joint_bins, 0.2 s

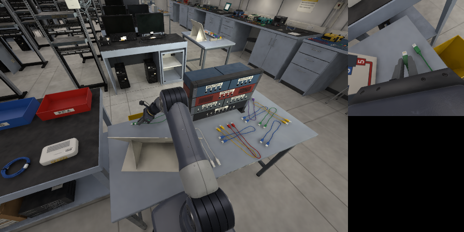R joints 2 70 55 54 58 -110, 692 135 60, 18 68 -71, 97 -24 1, 13. Torso joints 525. Base. Head -20 45. Camera 19 126 753, 66 -24 -71, -34 -94 0

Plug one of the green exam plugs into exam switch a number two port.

139 106 166 139 110 120 0 128 128 128 128 128 128
